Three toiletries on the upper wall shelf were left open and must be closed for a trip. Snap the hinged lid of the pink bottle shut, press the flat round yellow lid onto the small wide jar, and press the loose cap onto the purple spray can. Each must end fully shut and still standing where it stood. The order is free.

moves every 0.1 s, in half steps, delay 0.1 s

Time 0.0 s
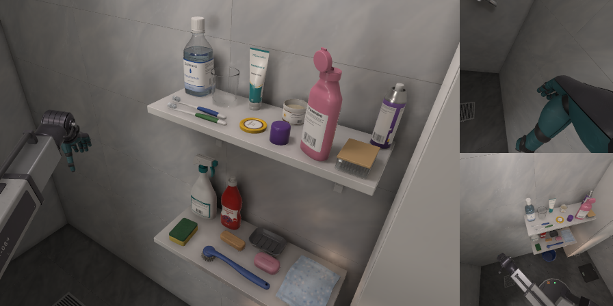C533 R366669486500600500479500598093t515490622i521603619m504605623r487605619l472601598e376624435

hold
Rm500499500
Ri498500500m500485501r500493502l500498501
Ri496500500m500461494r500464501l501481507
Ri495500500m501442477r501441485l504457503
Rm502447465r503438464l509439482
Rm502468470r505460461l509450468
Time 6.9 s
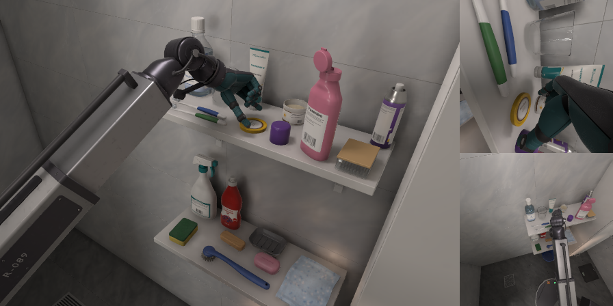C533 R513597435564571471536505593058t515495622i516600620m506537587r491531579l481532571e459570407

R497518501
R496510498
R493504487
R489502478t500501500i500499501
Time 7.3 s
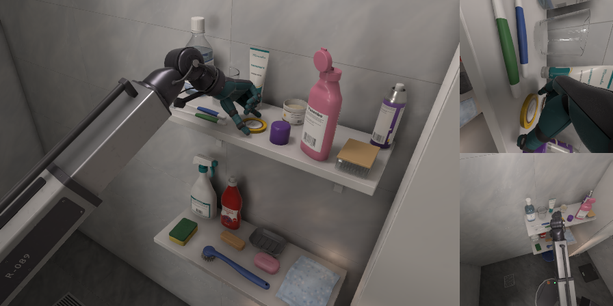C533 R512600434565571471535505593058t515495622i516600620m506537587r491531579l481532571e458573405

R488500476t500504500i500496501
R488500476
R488500476t500504500i500496501
R489500478503500499500t500504500
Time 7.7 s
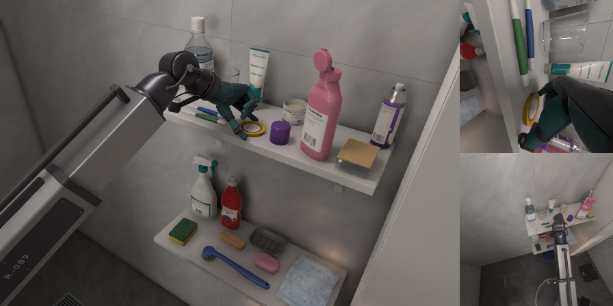C533 R510600428565571472535505593053t515498622i516596621m506537587r491531579l481532571e456574399

R489502481508500497500t500504500
R491504482511500497500t500504500i500499501
R494502490i500498501
hold
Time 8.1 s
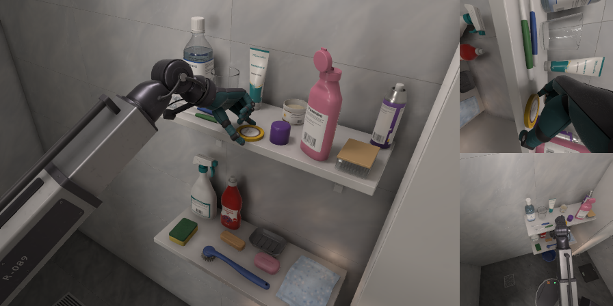C533 R508601424566571476535499594048t515503622i516594621m506537587r491531579l481532571e453576394

R498500504t500502500r500500499l501500500
Rt500508500i500493501m500499498r500500497l501500498
Rt500501500i500497501m500499500r500500499l501500500
Rt500503500i500495501
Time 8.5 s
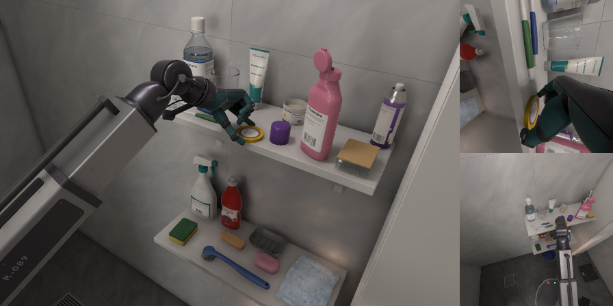C533 R508601424566571476535499594041t515507622i516590622m506536586r492531577l482532570e453576394

Ri500498500m500500501
Rt500510500i500490501m500499497r500499497l501500498
Rt501518499i501483501m501498496r500499496l502499496
Rt501519499i501482501m501498496r500499496
Rt501521497i501480500m500498496r500499496l502499496
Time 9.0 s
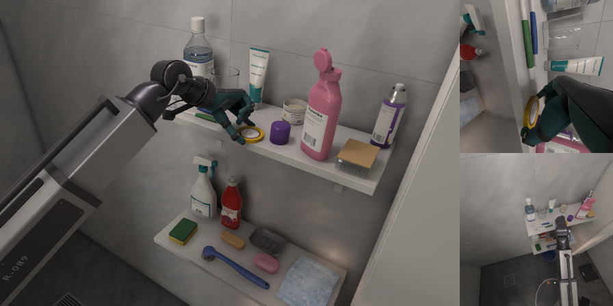C533 R508601424566571476535499594039t515507622i516588622m506535584r492530576l482532568e453576394

Ri501480500m500498496r500499496l501499496
Rm500499496r500499496l501499496
Rm500499496r500499496l501499496
R500488504500498500500m500499496r500499496l501500497
R500468509500492500500m500499496r500499496l501500497
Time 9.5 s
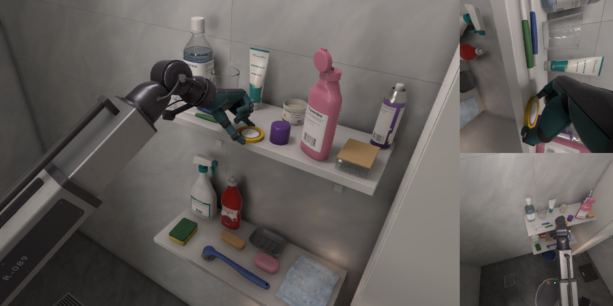C533 R508601424566571476535499594037t515508622i516587623m507532578r492529570l483530561e454575394

R503456520500484500500m500499496r500499496
R511454535500476500500
R523460543500472500500m500500497r500500497l500501499
R535468545498468499500
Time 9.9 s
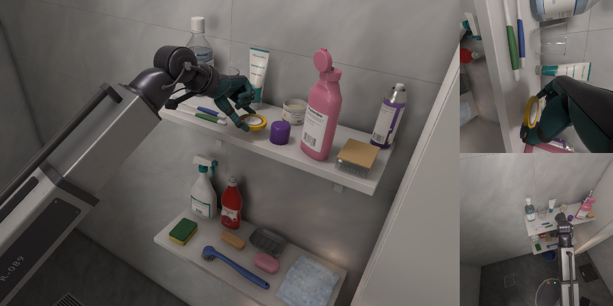C533 R511591429569571485521499598036t515508622i516587623m507531574r492528567l484530559e460566395

R551470542499466497500
R565468535501466498500t502520498m500501498r500500497l500501499
R573472528501468498500
R576482528500468500500
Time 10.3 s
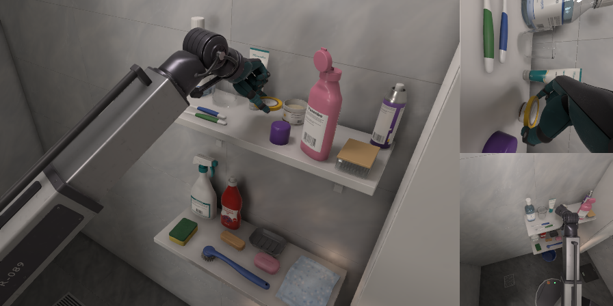C533 R523584438571570502497500600036t515508622i516587623m507532571r492528565l483531557e478559396

R571492527502468501500
R561500527502470501500
R545508521500474500500
R528510515500482500500
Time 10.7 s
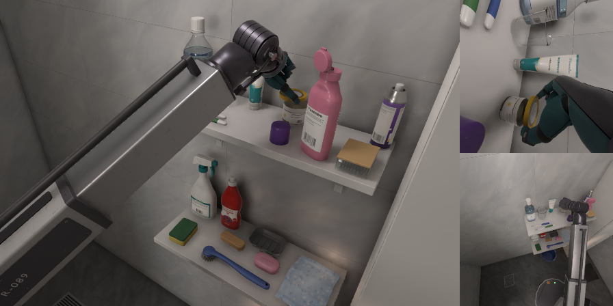C533 R538583444568571518474500596037t516508622i516587623m507532570r492528564l483531556e497558396

R512508508500490500500
hold
hold
R496500503
